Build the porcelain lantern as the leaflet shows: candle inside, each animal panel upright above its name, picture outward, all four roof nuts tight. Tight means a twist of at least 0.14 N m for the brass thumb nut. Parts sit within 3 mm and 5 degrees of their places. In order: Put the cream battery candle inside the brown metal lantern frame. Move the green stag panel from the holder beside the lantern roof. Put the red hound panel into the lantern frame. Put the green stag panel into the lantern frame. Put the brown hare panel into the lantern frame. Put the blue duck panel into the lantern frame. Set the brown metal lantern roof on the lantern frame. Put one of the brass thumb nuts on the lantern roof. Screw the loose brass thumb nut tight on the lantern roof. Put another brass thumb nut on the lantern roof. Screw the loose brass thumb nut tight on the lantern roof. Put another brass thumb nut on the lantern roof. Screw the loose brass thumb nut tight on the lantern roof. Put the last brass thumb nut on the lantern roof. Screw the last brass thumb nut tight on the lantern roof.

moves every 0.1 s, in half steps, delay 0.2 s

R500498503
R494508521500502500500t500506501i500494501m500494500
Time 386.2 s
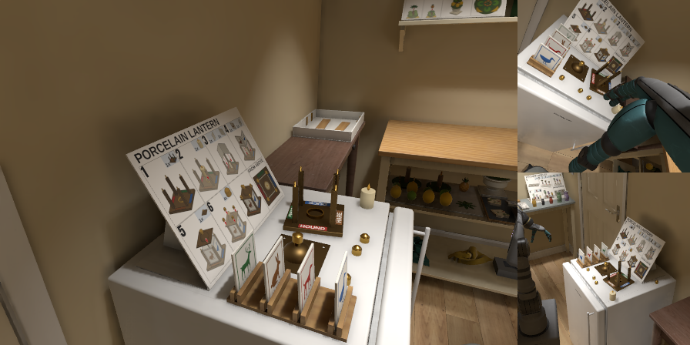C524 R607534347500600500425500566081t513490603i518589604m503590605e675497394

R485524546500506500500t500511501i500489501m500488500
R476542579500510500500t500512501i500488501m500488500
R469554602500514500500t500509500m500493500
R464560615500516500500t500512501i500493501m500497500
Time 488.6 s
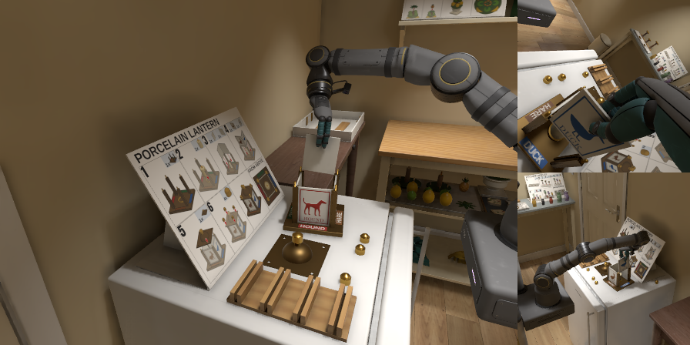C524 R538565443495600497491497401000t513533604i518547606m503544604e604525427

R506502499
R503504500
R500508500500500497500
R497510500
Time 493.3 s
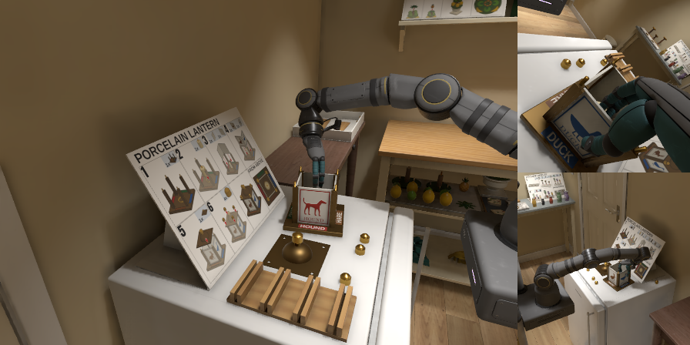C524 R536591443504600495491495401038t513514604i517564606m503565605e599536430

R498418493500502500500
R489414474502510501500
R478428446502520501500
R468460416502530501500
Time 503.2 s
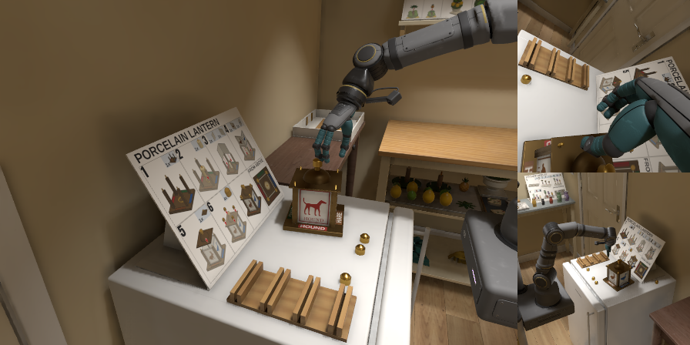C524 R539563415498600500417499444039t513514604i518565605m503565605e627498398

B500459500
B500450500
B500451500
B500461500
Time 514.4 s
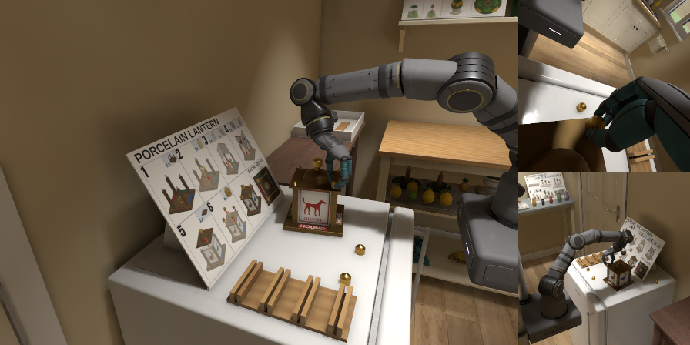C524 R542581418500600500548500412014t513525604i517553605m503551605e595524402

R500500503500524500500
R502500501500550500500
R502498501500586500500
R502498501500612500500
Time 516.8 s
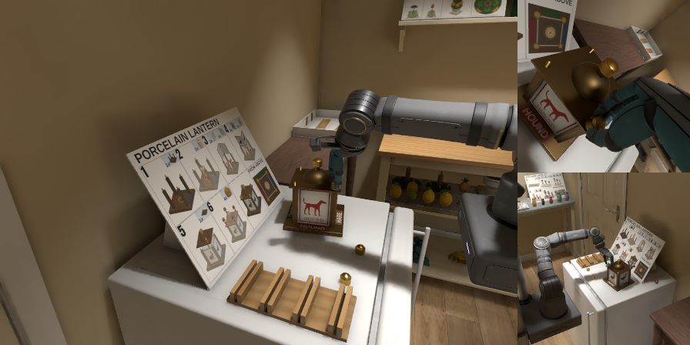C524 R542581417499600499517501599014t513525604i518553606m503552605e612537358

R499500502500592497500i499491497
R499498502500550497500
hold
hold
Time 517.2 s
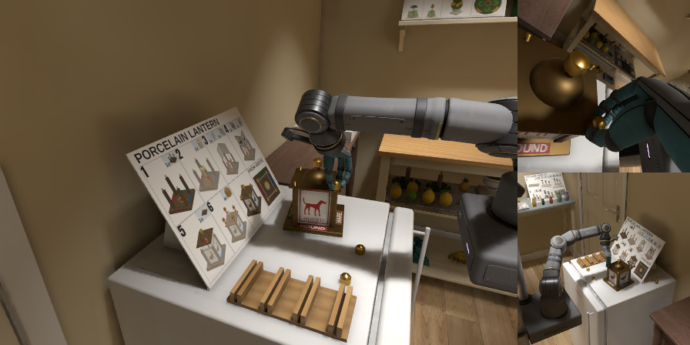C524 R542581418499600501579500561014t513525604i518553605m503552605e597537374

R499500502498500499500
Rt502506499i500493498m501497499
R500500503498494499500t501502500i500498500m500499500
R500498503498488499500t500499500i500501500m500501500
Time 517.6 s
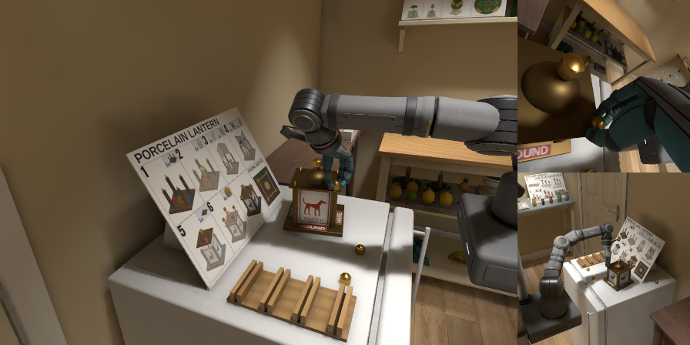C524 R542581418500600501583500555014t513525604i517553605m503552605e596537376

R500496503500476497500t500499500i500501500m500501500
R502494501501460498500t500498500i500502500m500502500
R502494501500428500500t500498500i500502500m500503500
R502494501500396500500t500496500i500505500m500506500e578452436
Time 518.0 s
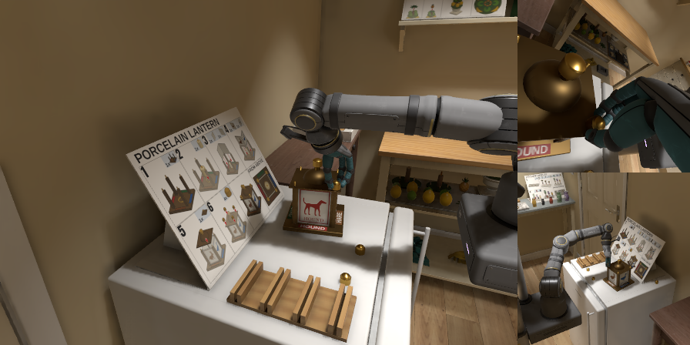C524 R542581418500600500579500562018t513524604i517555606m503553606e598536374

R502494501500374500500i500504500
R502494501501364498500
R502496501501362498500
R502498501503362500500
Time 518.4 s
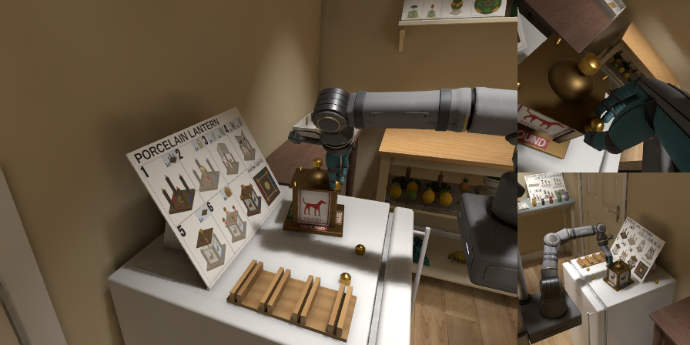C524 R542580418499600499532501595026t513520604i517560606m503559606e612527364

R502500501502362501500e601392555
R502500501502362501500
R502502501500362500500
R502504501500366500500
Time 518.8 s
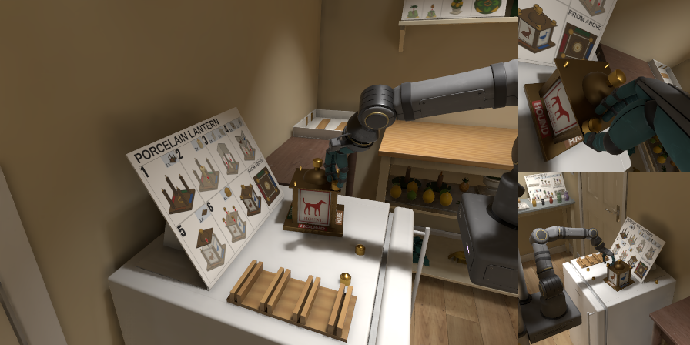C524 R542579418500600499464501593028t513520604i517560606m503559606e625515366

R500502500500380500500
R499498502499398502500
R500494503499412502500
R500494503499416502500
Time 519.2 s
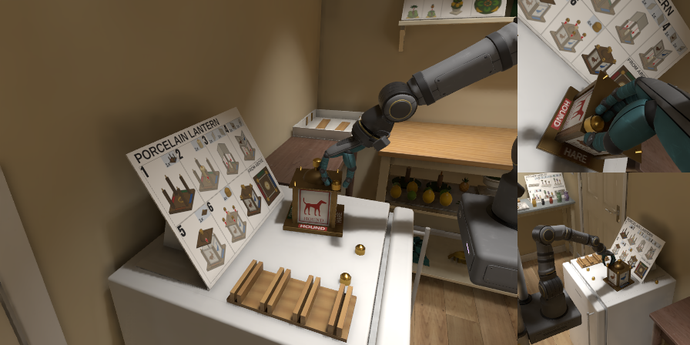C524 R542581417501600500406501533028t513520604i517560606m503559606e636497399

R500496503500412500500
R497498500499408502500
R496498502499396502500e425522477
R496498502499380502500e396540465
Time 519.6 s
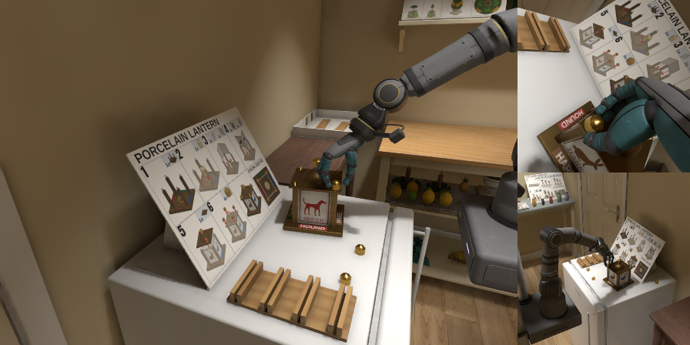C524 R543580418502600501401502484028t513520604i517560606m503559606e633497404

R496498502499368502500e374558461
R497498500497362500500e368576473
R500502500498362499500e374586488
R502504501498362499500
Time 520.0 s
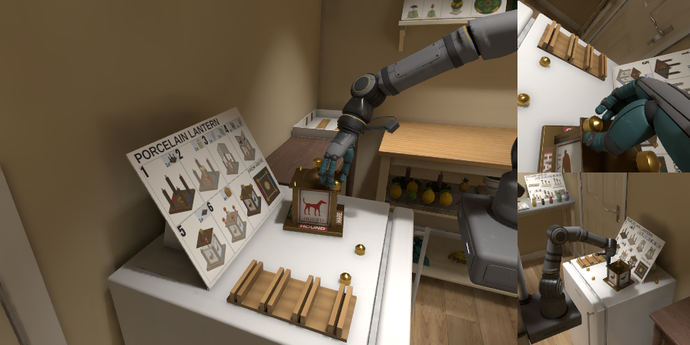C524 R542580418500600501426501432028t513520604i517560606m503559606e621502400

R503506502500362497500
R503506502500362497500
R503508502500382497500
R502508501498412499500
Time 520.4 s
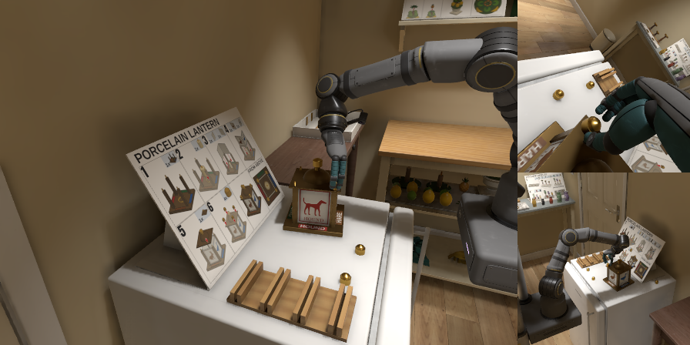C524 R542580417499600501507501400028t513520604i517560606m503559606e599519401

R502506501498448499500
hold
hold
hold
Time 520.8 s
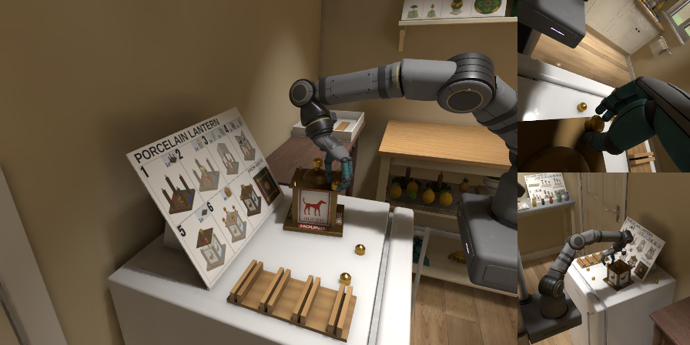C524 R542581417500600500554500416028t513520604i517560606m503559606e594525402

R500498503500502500500t500501500i500497499m500498499
R500500503500504500500t500505500i500493499m500494499
R500498503500508500500i500494500
R500500503500512500500t500504500i500496500m500495500
R500498503500524500500t500504500i500497500m500497500
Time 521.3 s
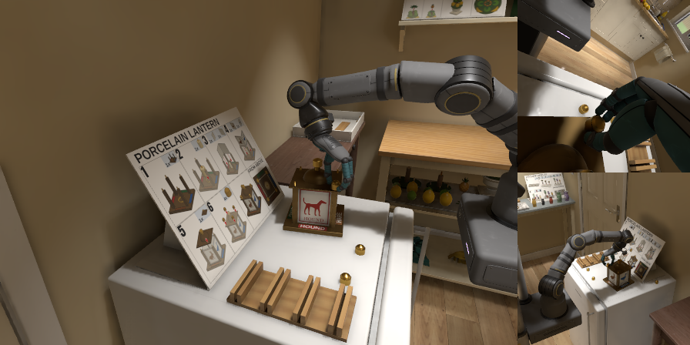C524 R542581418500600500555500416021t513522604i517556605m503556605e594525402

R502500501500540500500t501507498i500495498
R502500501500572500500t503522491i499485494m501494497
R502500501500604500500t505535481i499476488m501489494
R502498501500628500500t506537479i499475487m501489494e556442459
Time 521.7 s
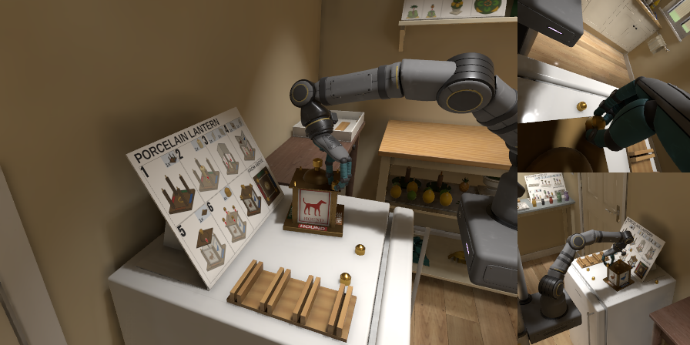C524 R542581418500600500544500410016t512525604i518554605m503553605e595524402

R502496501500636500500t506537479i499473487m500488495
R500496500500638500500
R500496500500638500500t508534481i498476488m500489495
R500496500500638500500t507530485i498479491m501492496e602444451
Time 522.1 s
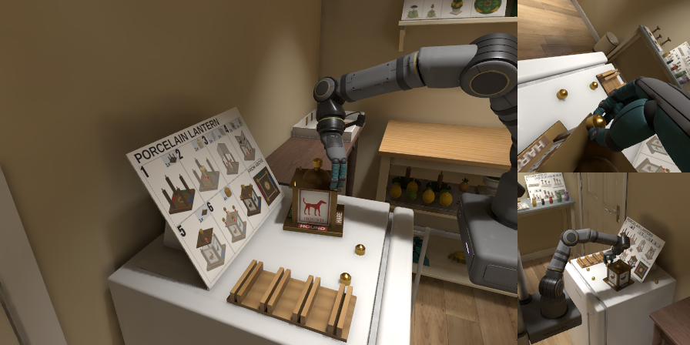C524 R542581418500600500471500404012t510527604i518552605m503551604e606513394

R500498500500638500500t507524490i498484494m501495498
R501500498500638500500t506518494i497488496m501497499
R501500498500638500500t506514495i497490496m501498499e566516395
R500500500502638501500t505511497i499491497m501499499
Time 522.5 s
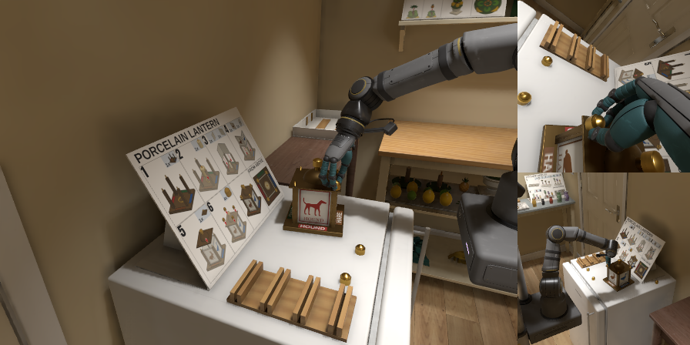C524 R542581418501600500411501455012t511527604i519552605m503551604e622505386

R500498500503636500500t504509497i500492497
R498496499503636500500t503514496i500487496m500496499e491652341
R497498498503636500500t504523491i499481493m500493498
R498500499503638500500t505531484i498476489m500490496e461646418
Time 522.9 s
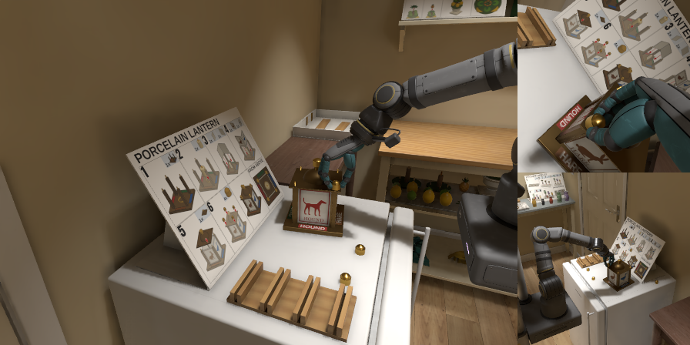C524 R542581418501600499406501533014t514526604i518554605m504552604e627518362

R498500499503640500500t505531485m501491496e454592471
R499500502501640498500t506529486i498478490m501491496e444538511
R497500500502640497500t506526488i496480491e427514538
R496500502502640497500t507523491i497483493m500493497e411506559
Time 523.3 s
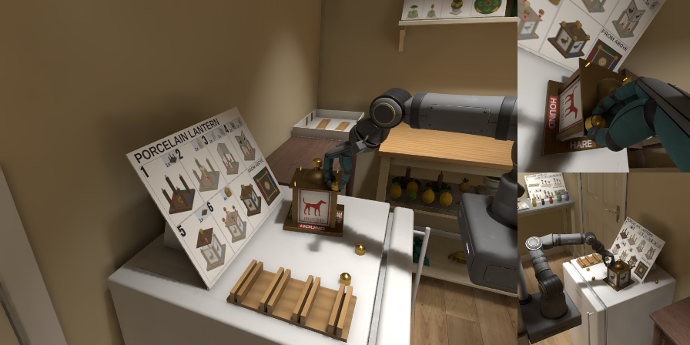C524 R542581417500600498458502591012t511527604i520552605m503551605e620537353

R498500503502636497500t505520493i500484495m500494498e406508572
R500498503502618497500t503518494i502486496m501496499e414506575
R499498504501592498500t502516495i500487496m501497499e435502567
R499500504500556497500t502512496i500489496m500498499
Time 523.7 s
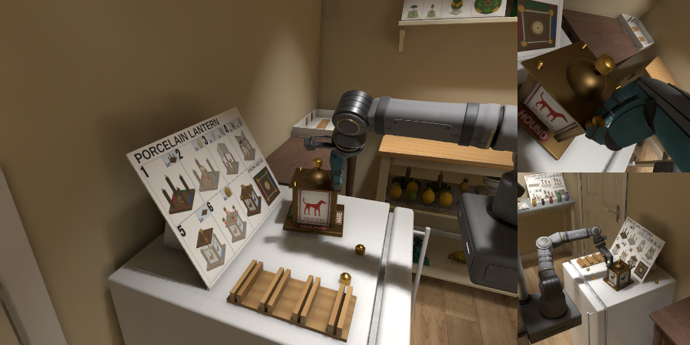C524 R542581417499600499536501593013t514527604i517553606m503550605e606538363

R500500503500528497500t502509497i499491497m500498499
Rt503508498i499492498m500498499
Rt503511497i499491497
Rt504516495i499487496m500496499
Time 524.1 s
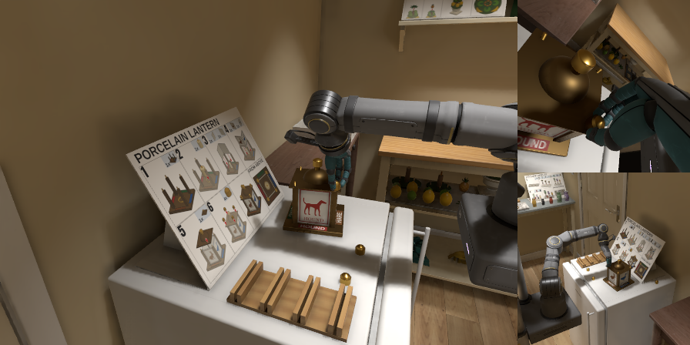C524 R542581417499600500565500576014t513525604i518553606m503551605e601538368

R500500503500498500500t503514496i500489497m500497499
R500498503500496500500t501504499i500496499m500499500
R500498503500490500500t500499500i500501500m500501500
R499496504500478500500t500498500i500502500m500502500
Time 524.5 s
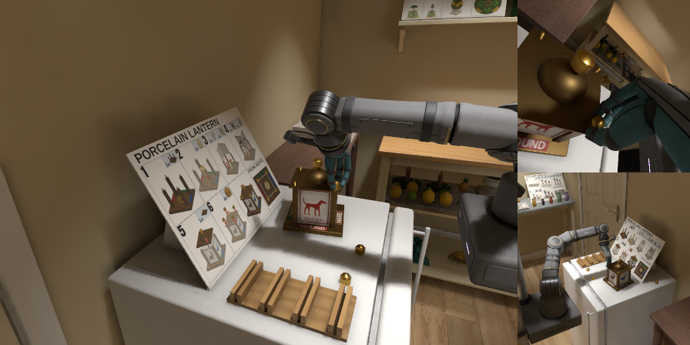C524 R542581417500600500565500576014t513526604i518553606m503551605e601538368

R500494503500460500500t500498500i500502500m500503500
R499492502500428500500t500498500i500503500m500503500
R500492500500396500500t500495500i500506500m500506500
R500494500500374500500t500496500i500504500m500506500
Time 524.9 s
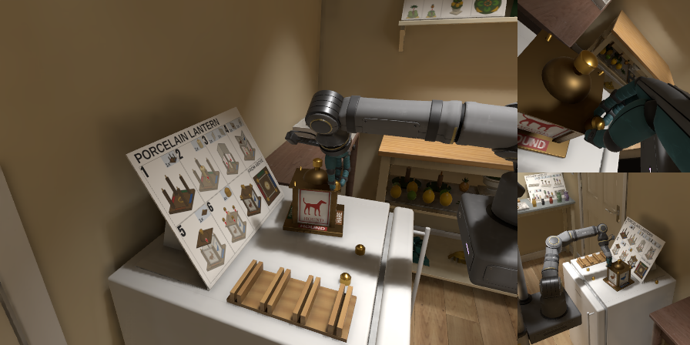C524 R542581418500600500556500583018t513523605i518555606m503553605e603537366

R502494501500364500500e608410483
R502496501500364500500i500500499
R502498501502362501500
R502500501502364501500
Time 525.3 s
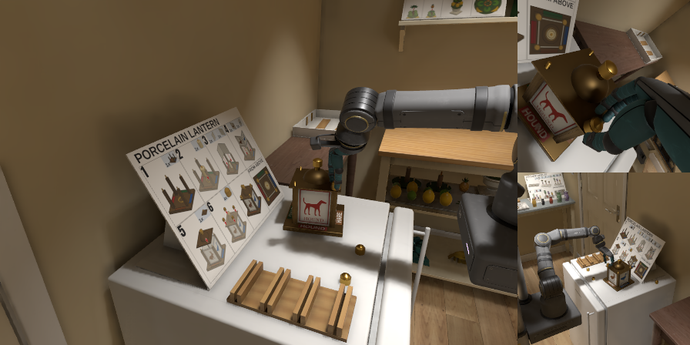C524 R542580418500600499485501599028t513519605i518560606m503559605e622523361

R502502501502366501500
R502502504500378500500
R500504503500392500500
R500502503500404500500
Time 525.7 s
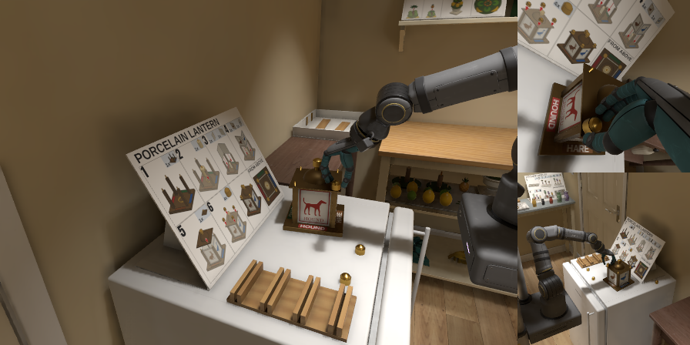C524 R542580417501600500419501559028t513519605i518560605m503560605e634502382

R500496503499410502500
R500492503499410502500
R499494502497406500500
R497498500497392500500e435520484
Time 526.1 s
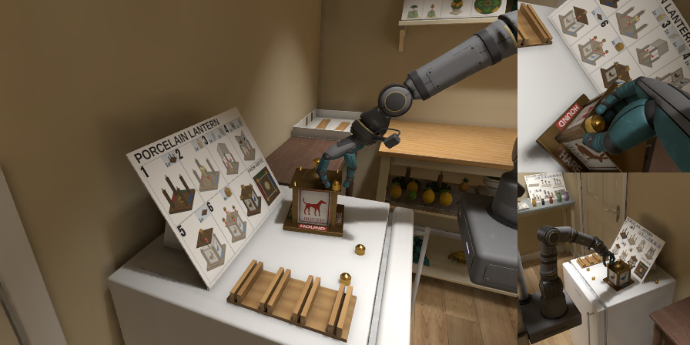C524 R543580418501600501400501506028t513519605i518560605m503560605e635497403

R497498500497378500500e402536467
R496498502496368502500e379554462
R497498500497364500500e367572471
R499502502497362500500e369586482
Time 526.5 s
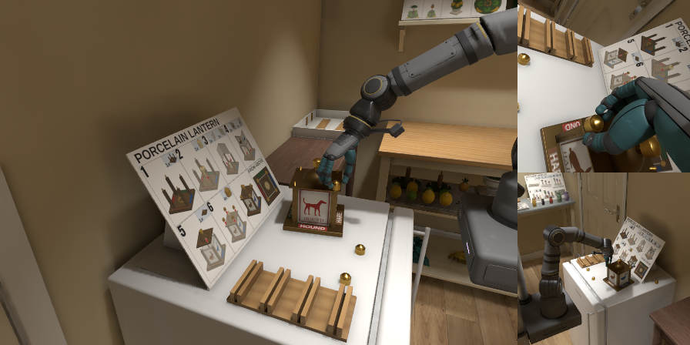C524 R543580418501600501411502454028t513519605i518560605m503560605e628499401

R500506500498362499500
R502508501498362499500
R502508501498366496500
R502508501498392496500
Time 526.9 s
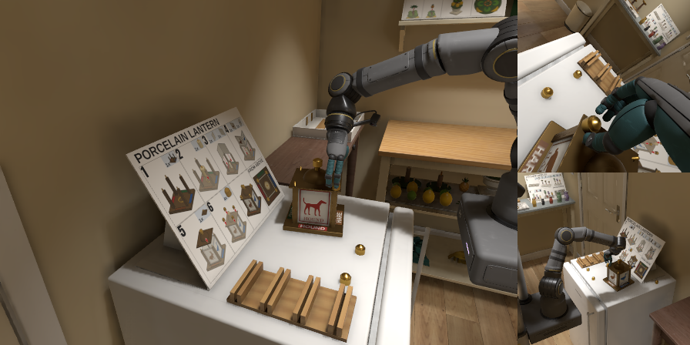C524 R542580418499600501480501402028t513519605i518560605m503560605e603515399

R502506501500422497500
R502506501498458499500
hold
hold
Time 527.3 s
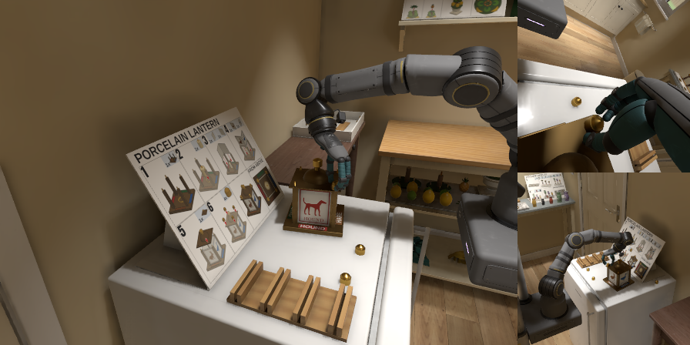C524 R542581418500600500539501408028t513519605i518560605m503560605e595523402

hold
R502498501500502500500t500503500i500498500m500497500
R502498501500504500500t500505500i500496500m500495500
R502498501500508500500t500505500
R500498503500512500500t499505500i500496500m500495500
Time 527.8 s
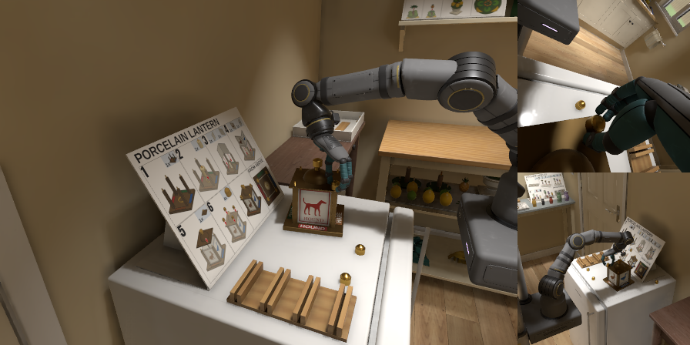C524 R542581418500600500543500410026t513520605i518559605m503558605e595524402

R500500503500524500500t499504500i500496500m500496500
R500500503500540500500t500499500i500496500
R502500501500572500500t501508498i500496499m501498499
R500500500502604501500t503524491i499486495m501493497
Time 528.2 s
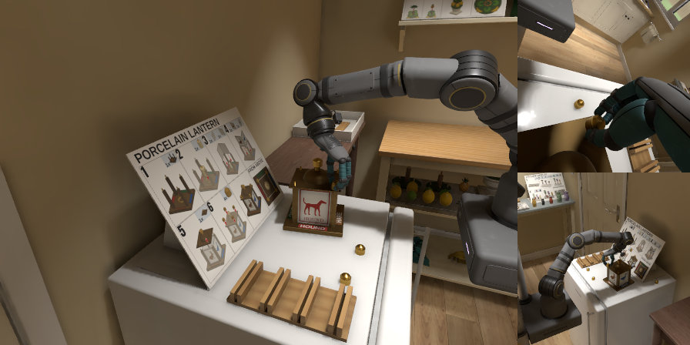C524 R542581418500600500537500407017t513524605i518555605m503553605e596523402

R500498500500626500500t505535482i499478490m501489494
R500498500500636500500t505534481i499478489m500489494
R500496500499636502500t505534482i500477489m500488495
R500496500500638500500t504533483i502477490m501489496
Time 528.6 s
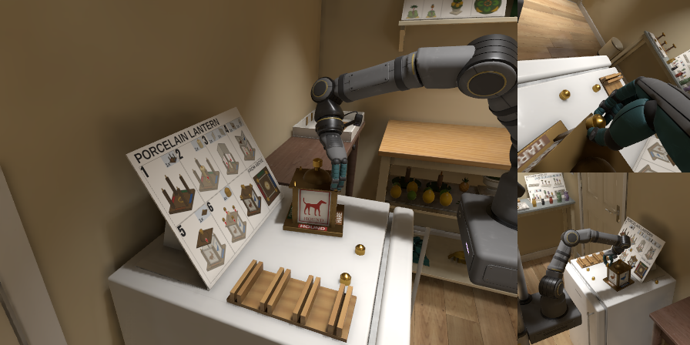C524 R542581418500600501487501401013t512527604i516553605m504551604e602515398

R500496500500638500500t504531485i500478491m501491497
R501498498500638500500t505527488i497484494m501493497
R501500498500636500500t507520493i496489496m500495498e574500408
R501500498500636500500t508513496i496493498m501497499
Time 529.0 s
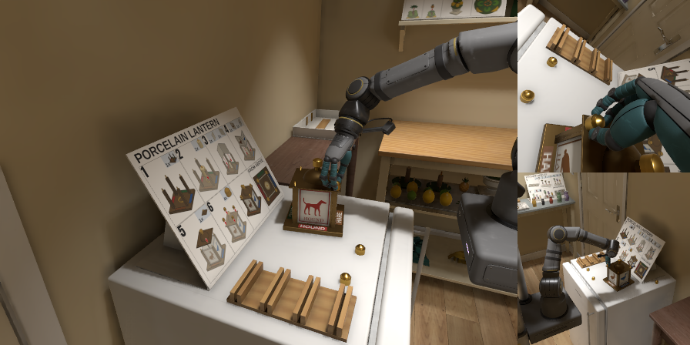C524 R542581418501600500419501441011t509528604i521551605m503550605e618506390

R498498499502636501500t508509498i497494498m501498499
R498496499502636501500t507506498i497495498m501499499e497638333
R497496498502636501500t505505499i498495499m500499500
R497498498503636500500t504507498i499493498e462670394
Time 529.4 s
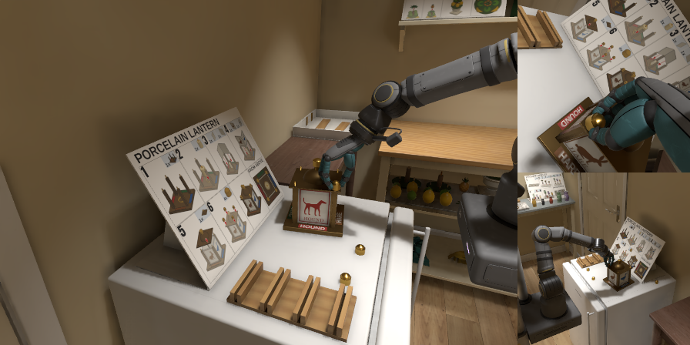C524 R543582418501600499404501527013t512527604i519554606m503551605e627515365

R497500498503638500500t503513496i499489497m500496499e454624448
R497502500502640497500t504520493i499486495m501494497e445568494
R497500500501640498500t503519493e434522528
R498500503501638498500e420504550
